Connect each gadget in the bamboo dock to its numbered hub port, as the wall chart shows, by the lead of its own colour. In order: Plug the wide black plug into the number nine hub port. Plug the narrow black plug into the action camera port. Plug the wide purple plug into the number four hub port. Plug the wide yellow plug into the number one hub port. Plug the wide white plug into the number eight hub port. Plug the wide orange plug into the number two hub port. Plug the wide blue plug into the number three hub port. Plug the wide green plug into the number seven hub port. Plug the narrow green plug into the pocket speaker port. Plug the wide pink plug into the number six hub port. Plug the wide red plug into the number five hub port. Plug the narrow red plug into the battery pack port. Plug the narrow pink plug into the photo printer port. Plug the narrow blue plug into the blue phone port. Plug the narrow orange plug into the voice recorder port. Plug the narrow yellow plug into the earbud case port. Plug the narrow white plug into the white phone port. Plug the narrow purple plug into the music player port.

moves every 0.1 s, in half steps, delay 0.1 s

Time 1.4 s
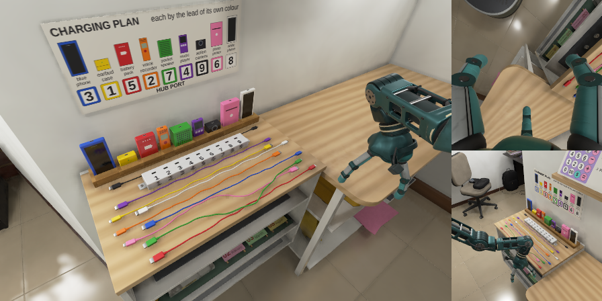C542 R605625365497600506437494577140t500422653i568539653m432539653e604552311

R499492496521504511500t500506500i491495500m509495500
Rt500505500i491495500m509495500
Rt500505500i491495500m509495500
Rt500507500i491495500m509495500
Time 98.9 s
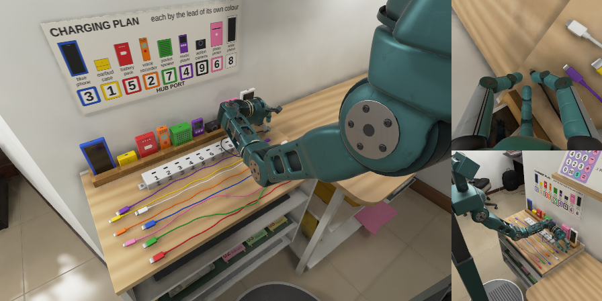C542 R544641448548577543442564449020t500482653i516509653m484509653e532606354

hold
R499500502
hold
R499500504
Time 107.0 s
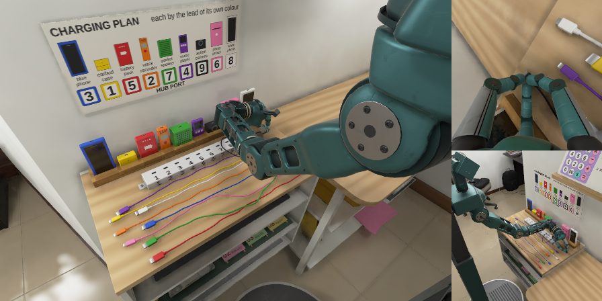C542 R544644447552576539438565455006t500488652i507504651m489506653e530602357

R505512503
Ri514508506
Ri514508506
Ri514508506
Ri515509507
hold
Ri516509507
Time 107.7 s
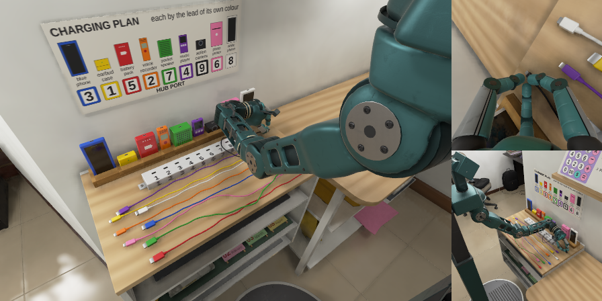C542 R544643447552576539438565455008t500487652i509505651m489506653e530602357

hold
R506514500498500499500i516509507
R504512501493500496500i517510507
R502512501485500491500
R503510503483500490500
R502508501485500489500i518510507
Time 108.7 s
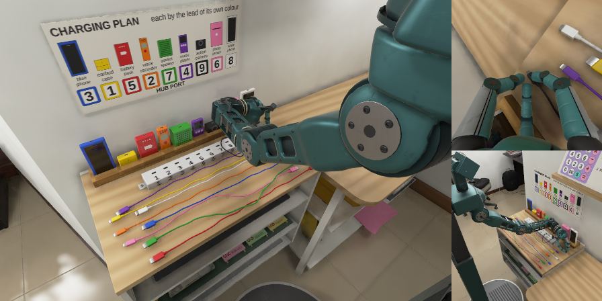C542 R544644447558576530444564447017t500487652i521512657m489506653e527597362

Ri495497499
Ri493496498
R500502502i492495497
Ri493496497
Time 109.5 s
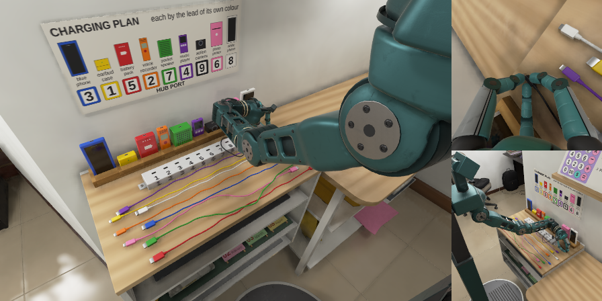C542 R544644447558576530444564447010t500487652i512507653m489506653e527597362

Rm500500499
R500498500i498499499
hold
R500500500i498499499
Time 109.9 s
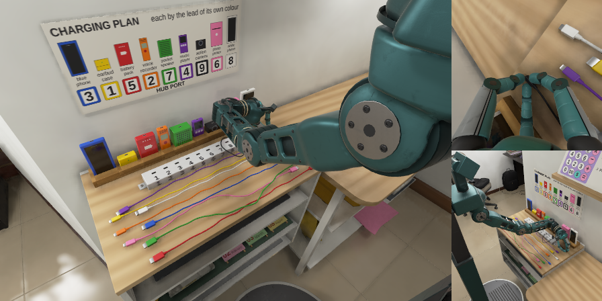C542 R544644447558576530444564447010t500487652i512507653m488507652e527597362

Ri498499499
Rm501499500
Ri498499499
hold
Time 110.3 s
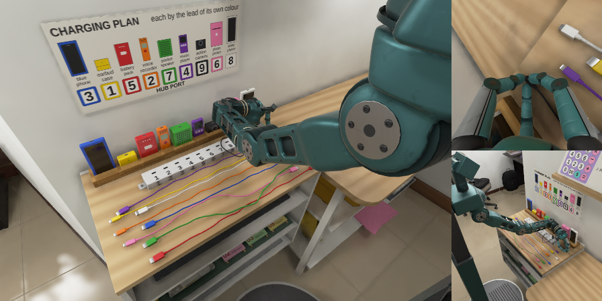C542 R544644447558576530444564447010t500487652i511506653m488507652e527597362

hold
R501500498502498501500
R504498493505496505500
R506498490508494508500i498499498m502499499
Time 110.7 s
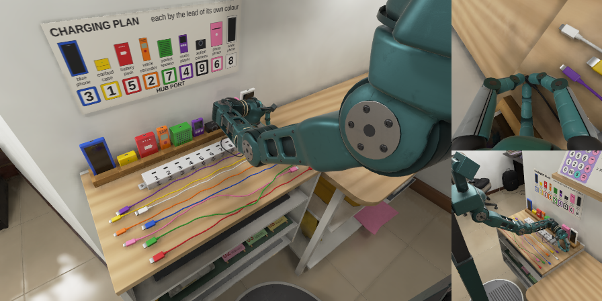C542 R544644447557576531444564447010t500487652i511506653m488507653e528598361

R507498488510492508500
R507500488512494507500
R505502488510496508500i499499499
R504502493505498505500
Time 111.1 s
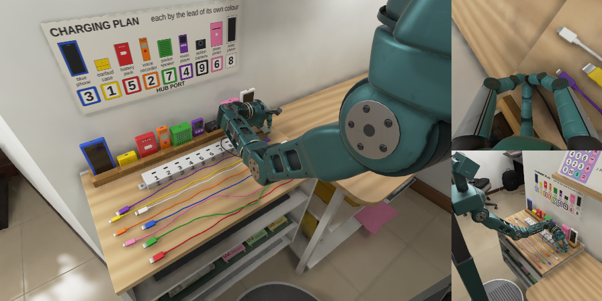C542 R546643445551577539442564449009t500487652i511506652m488507652e532606353

R501500498502498501500
R500500500i498499500m502499500
hold
hold
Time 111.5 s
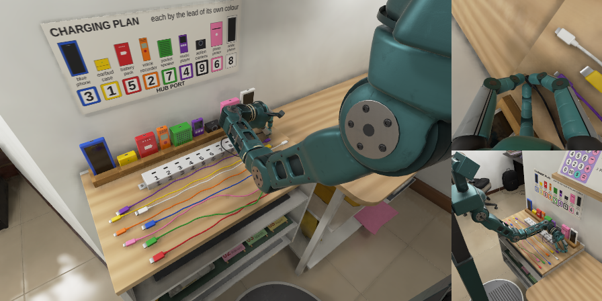C542 R546644444549577542442564450010t500487652i511507652m489507652e534608351

Rm502499499
hold
hold
hold
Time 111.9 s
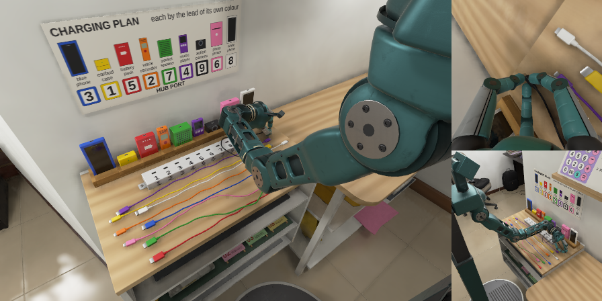C542 R546644444549577542442564450009t500487652i511507653m489506653e534608351

R500498502t500495500i503502499m497502499
R503496503m496502499
Ri504502499m496502499
R500498500i503501500m497502500
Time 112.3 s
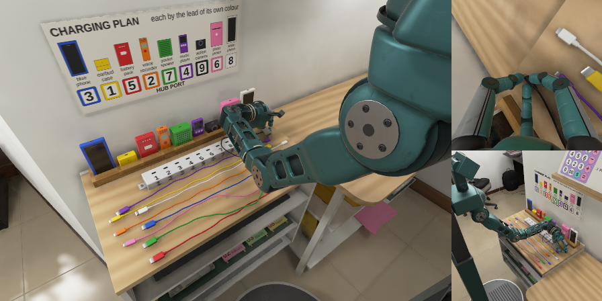C542 R546643445549577542442564450014t500484652i513507652m487507652e534608351

R500498500i501501501
Rm499500501
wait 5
R500500498
hold
hold
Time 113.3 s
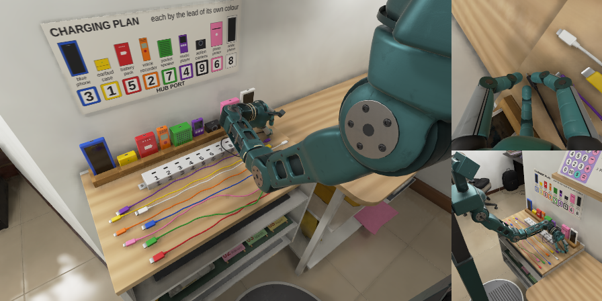C542 R546643444549577542442564450019t500482652i515509653m484509653e534608351

hold
R497500503
R493498504
R493496504
R495494505
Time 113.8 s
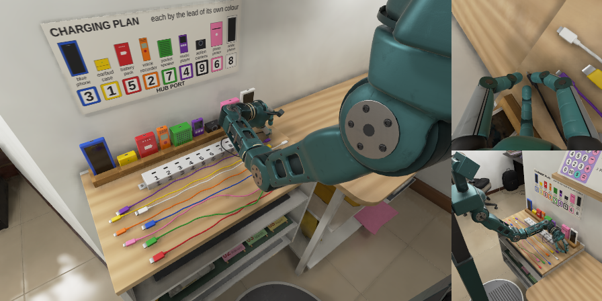C542 R545643445549577542442564450019t500482652i515509653m484509653e533607351

R498494507
R498496507
R497496505
R497496505
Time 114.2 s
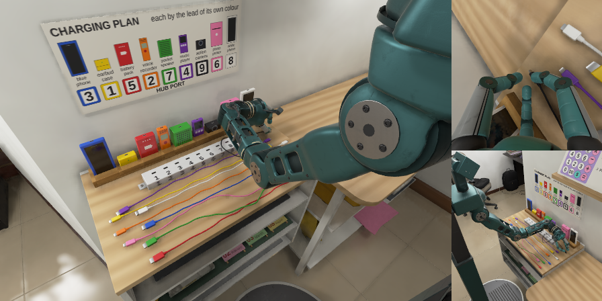C542 R545642446549577542442564450019t500482652i515509653m484509653e533606353

R497498505
R497500505
R497500505
R497502505
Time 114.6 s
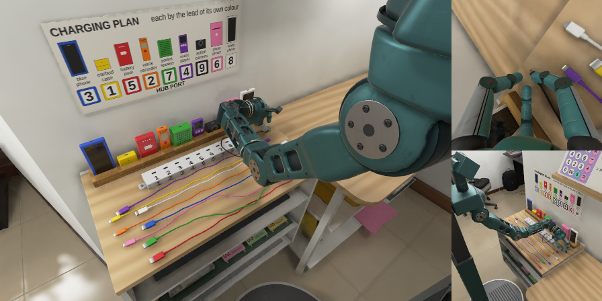C542 R544641447549577542442564450019t500482652i515509653m484509653e532605354

R499502504
R499500504
R499500502
hold
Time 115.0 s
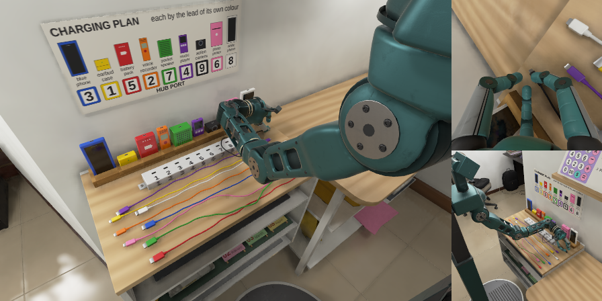C542 R544642448549577542442564450019t500482652i515509653m484509653e532604355

hold
hold
R500500502
R499502504
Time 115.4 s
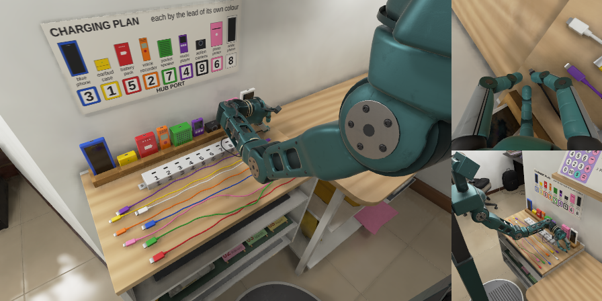C542 R544642448549577542442564450019t500482652i515509653m484509653e531604355

R497502505
hold
R499502502
R499504502
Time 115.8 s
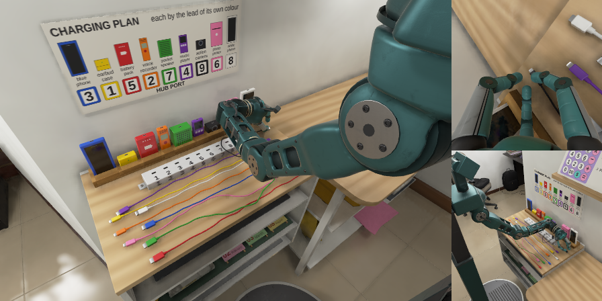C542 R543642449549577542442564450019t500482652i515509653m484509653e531603356

R500504502
R500504500
R500504500
hold
hold
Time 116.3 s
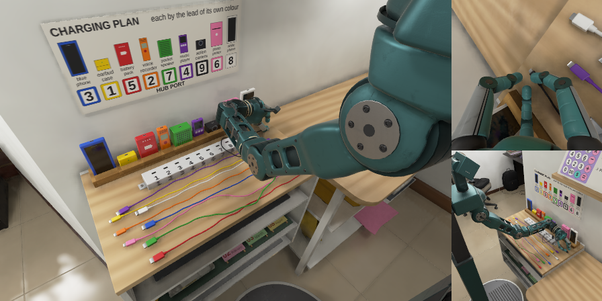C542 R543643449549577542442564450018t500482652i514508652m484509653e531603356

R500502500498498499500t500505500i497498501m504497500
R500504498497496497500
R501504496497494495500t500505500i496498500m505497500
R501504496495492495500t500505500i496498500m505497500
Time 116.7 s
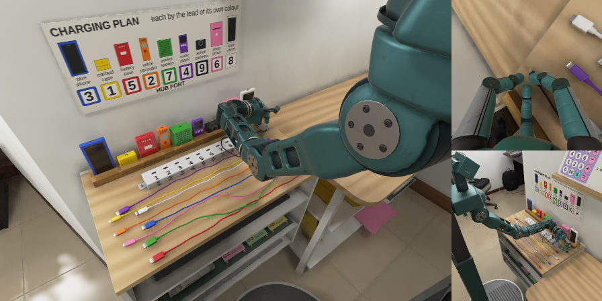C542 R543643449549576542444565448010t500486652i511506652m488507653e531603356

R501504496492490494500t500505500i496498500m505497500
R501502496489492490500t500505500m505497500
R500502498489492488500t500505500i497498501m505497500
R498502499489492488500t500503499i498499499m505497498
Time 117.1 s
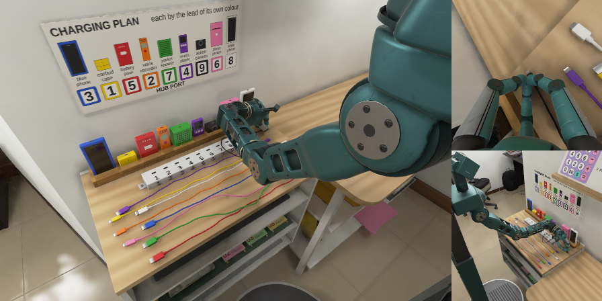C542 R543644448552576540451564441001t500491653i507504652m492505653e532605354

R498504499488496486500t500505498i495497498m506496497
R500504500486498487500t500505497m507496496
R500504502487498489500
R500504502491500490500t500505498
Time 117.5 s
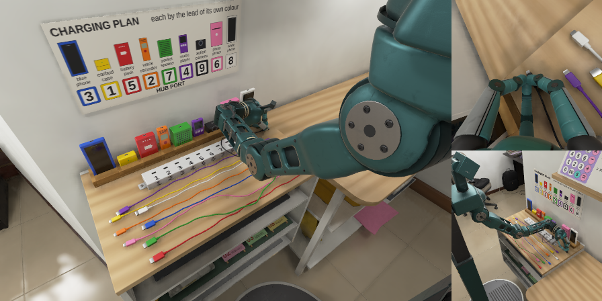C542 R543644448557574535460562433000t500492653i506504653m493504653e530603356

R500504500494500493500
hold
hold
R503504497
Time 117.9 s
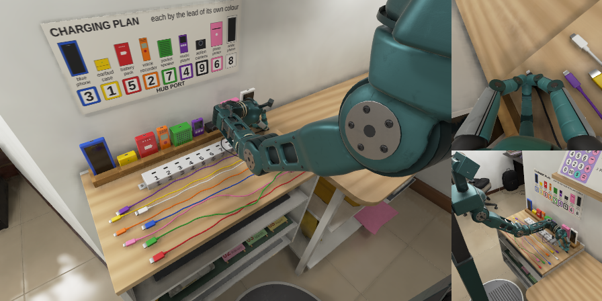C542 R543644448560573532462562431000t500492653i506504653m493504653e529601358

R505504497t500503498i497498498m504498497
R507502496502502501500t500498499i501501499m499501498
R507502496503506505500t500495499i505503500m496502499
R507500496506508509500
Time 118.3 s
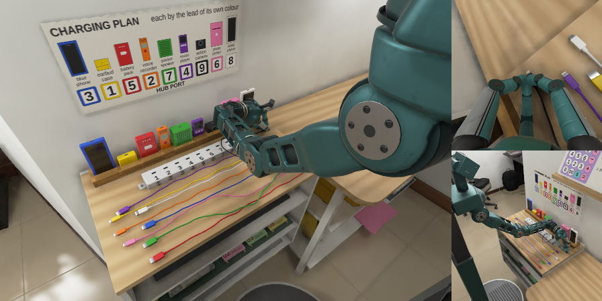C542 R544644447560573532461562432001t500491653i507504652m492504652e529601358

R507500496511508512500m496502501
R505500495516508514500i503502501
R503502495519510518500i503502501m497502501
R503504497519510518500
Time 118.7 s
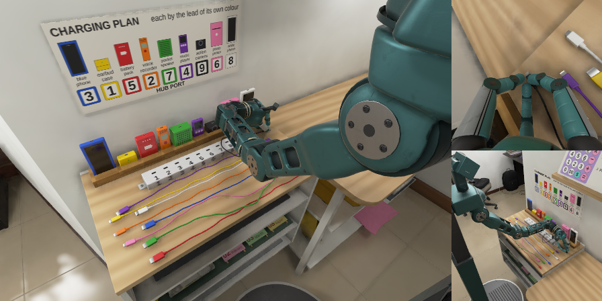C542 R545644447555576536451564440007t500487652i510506652m490506652e531603356

R501504498517508516500i504502501
R501506498514508513500i504502502
R500506498511506510500i505503503m501500500
hold
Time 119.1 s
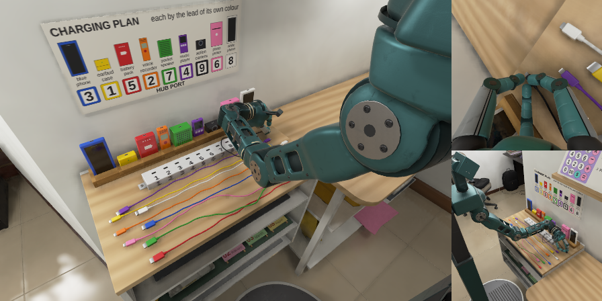C542 R545644446549576542441564452008t500487652i509505650m487507653e532606353

R498506500502500501500
Ri507504504
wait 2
Ri508505504
Ri508505505
Ri509505505
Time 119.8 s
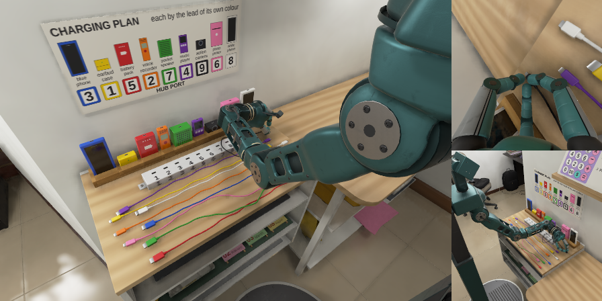C542 R545643446548576543440565453008t500487652i509505652m488507653e533606353

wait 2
R500506500493500498500i510506505
R500506500488500493500
R499506502487500491500
R499506502487500489500i510506504
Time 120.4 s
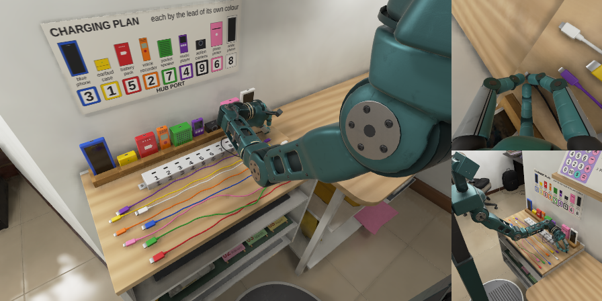C542 R545643446550576540442565451009t500487652i510506652m488507653e532605354

R499506504485500489500
R500502506487500489500i502501500
R499498502492500494500i496498498
Ri493496497
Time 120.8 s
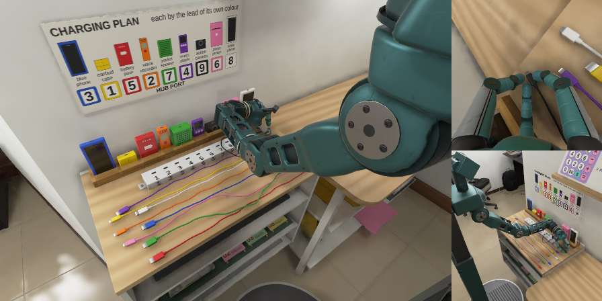C542 R545644447557575532447564444015t500487652i518510656m488507653e529600359

hold
hold
Ri498499499
hold
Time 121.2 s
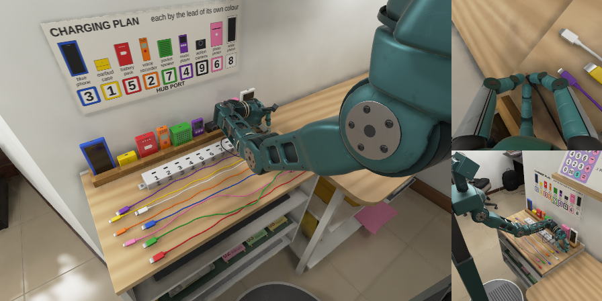C542 R545644446557576532447564444011t500487652i512507653m488507653e529600359

hold
hold
Rm501500499
hold
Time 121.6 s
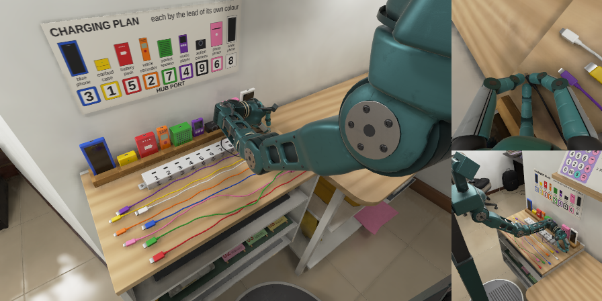C542 R545644446557576532447564444010t500487652i512507653m488507653e529600359

Ri498499499
hold
Rm501499500
hold
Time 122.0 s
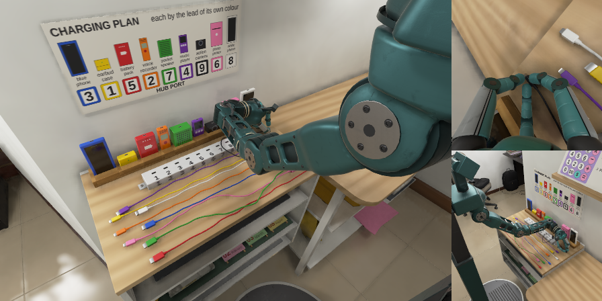C542 R545644446557576532447564444010t500487652i511507653m488507652e529600359

hold
hold
hold
Rt500498500i501500499m499501499
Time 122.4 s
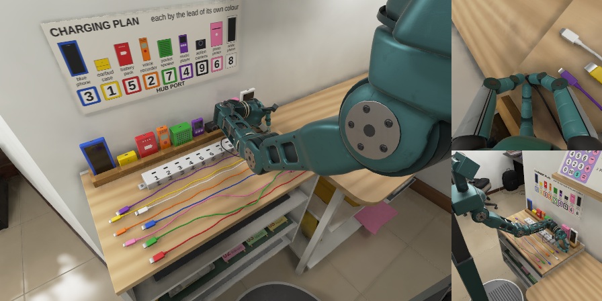C542 R545644446557576532447564444010t500487652i511507653m488507653e529600359

hold
R500498500t500498500i502501499
Ri501501500m499501500
Ri501501501
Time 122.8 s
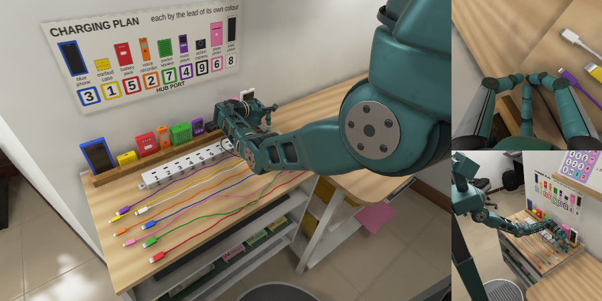C542 R545644446557576532447564444013t500485652i513507651m487507652e529600359

R500498500
R500496500503502503500
R503490497509502512500
R505488495515504517500
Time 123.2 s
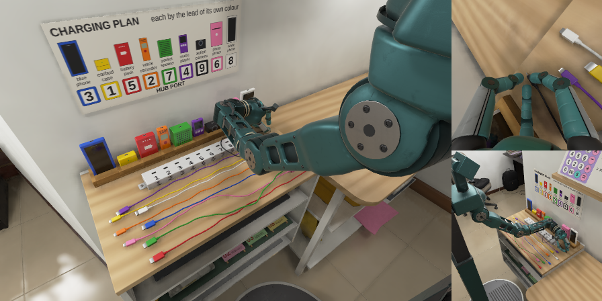C542 R545643446556576533445563445014t500485652i513508653m487508652e529601359

R505490495517506518500
R503492497514504515500
hold
hold
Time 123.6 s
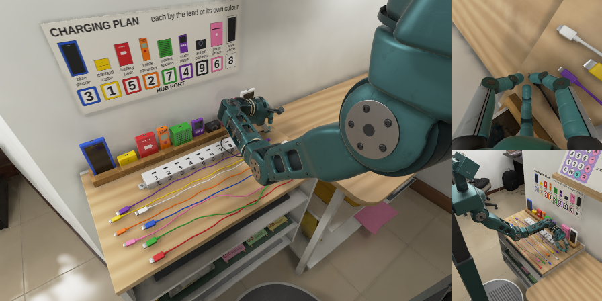C542 R546641446547579540436562454014t500485652i513508653m487508652e532605354

R500502500500500500500
hold
R501500498505502505500t500504500i496498500m503498500
R503502495514502515500
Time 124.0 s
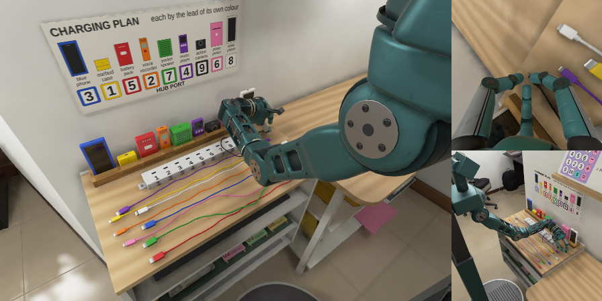C542 R545641446547579540436562454014t500485652i513508653m487508652e533605354

R502504493520502524500t500502500i499499499m501499500
R504504493523502525500t500504498i493496496m506497497
R504502493525500525500t500501500i499500500m501500500
R504502493525500525500t500502499i497498499m503498499
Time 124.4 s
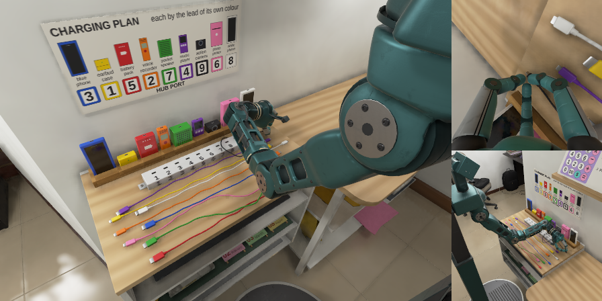C542 R546642445535578552426556464004t500489651i508505651m491505651e536610348

R502504493518502520500t500506497i493496496m507496496
R501502498509502510500t500510495i487492492m513493492
R500500500t500508496i490494494m510494494
Rt500502500i497498499m502499499
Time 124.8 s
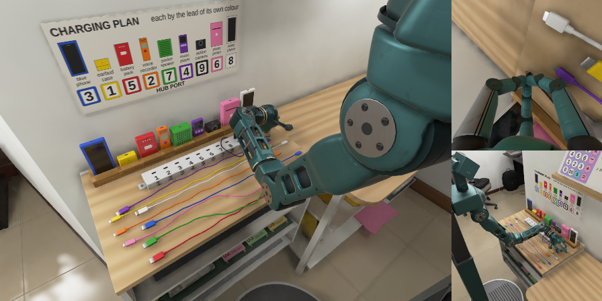C542 R546642444526576560419551471000t500492650i506504650m493504650e539614343

Rt500499500i500500501m499500500
Rt500497502i503502502m497502502
Rm498501502
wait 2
R500500498
R501498496
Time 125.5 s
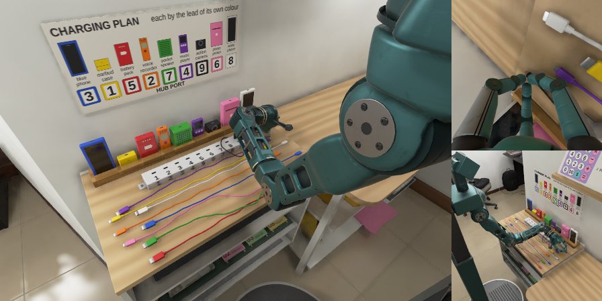C542 R546642444526576560419551471005t500489653i509505652m491505652e539614342

R501500496
R501504498
R501506498
R502508500
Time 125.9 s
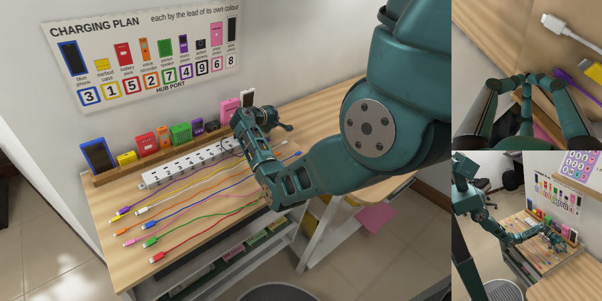C542 R546643443526576560419551471005t500489653i509505652m491505652e540614342

R500508500
R500506500
R500508500
R500510500
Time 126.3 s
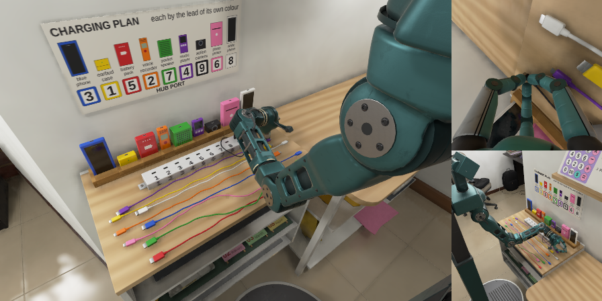C542 R546643443526575560419551471005t500489653i509505652m491505652e540614342

R500512500
R499512502m499501501
R499514502
R499514502495500497500
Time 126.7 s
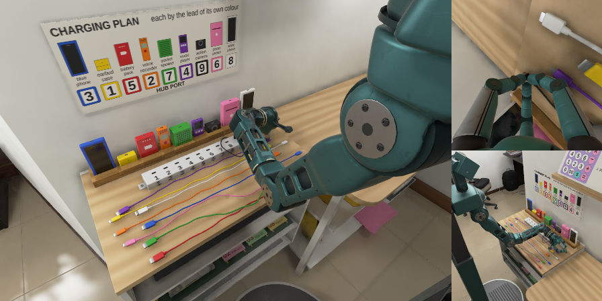C542 R546643444526575561419551471004t500489653i509505652m492504651e539614342

R499514502491502490500m497502503
R497514505485502483500m496502503
R499514502488502486500m495503504
Rm494504504
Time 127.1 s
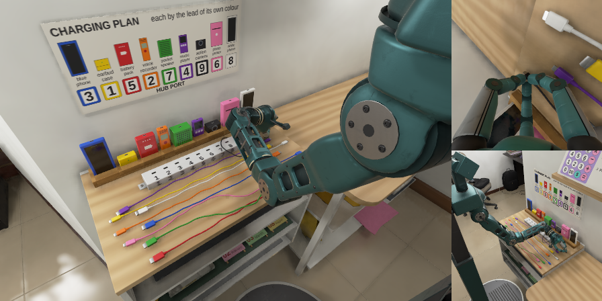C542 R545643444532576557423556469003t500489653i509505652m494504650e538612345

R502516500496500499500m493504505
Rm492505505
R502516501496500499500t500497500i502501500m489506505
R503516503489502490500i503502500m487507505
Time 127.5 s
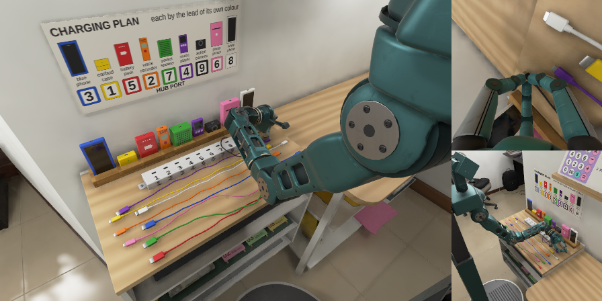C542 R545643444533576556423557469003t500489653i509505652m493504651e537612345

R501518504482502480500t500497500m486508505
R498518507477502475500m486508506
R497518511473502474500m485508506
R497518511471502476500m484509507
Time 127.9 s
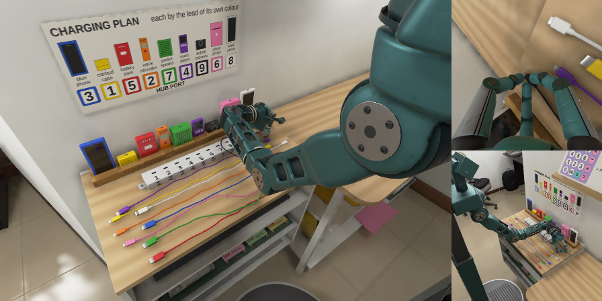C542 R545643445545576547432563463008t500486653i512507652m493504649e534608350

R497518511474500480500m483510508
R498516509481500488500m481511509
R500518506489500497500m480512509
Rm491505504
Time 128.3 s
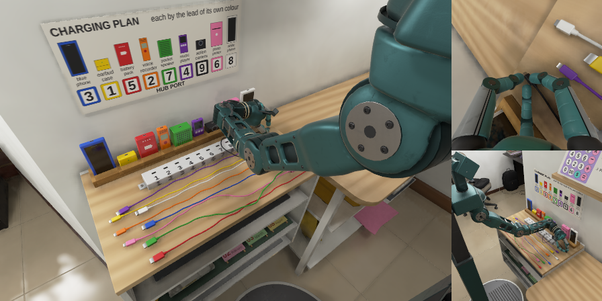C542 R544644446555576535439565454014t500486653i512507652m485509653e529600359

hold
Rm493504504
R500510502498500499500m493504503
Rm493504503
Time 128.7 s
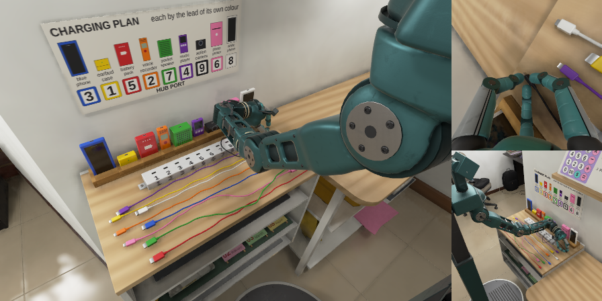C542 R544644447555576535439564454014t500486653i512507652m486508653e529599360

Rm493504503
hold
Rm493504503
hold
R502504500m494504503
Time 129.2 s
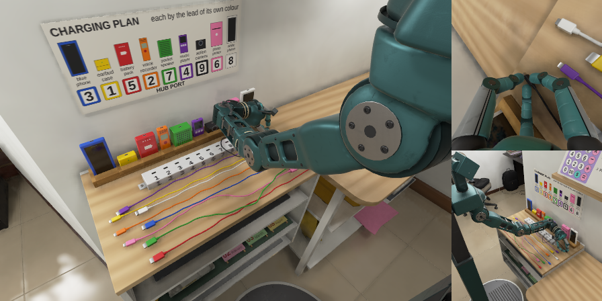C542 R544645447555576534440565453013t500486653i512507652m486508653e528599360

R502500500
R502494501
R502488501500500502500m495503502
R502482501507500511500m497501501
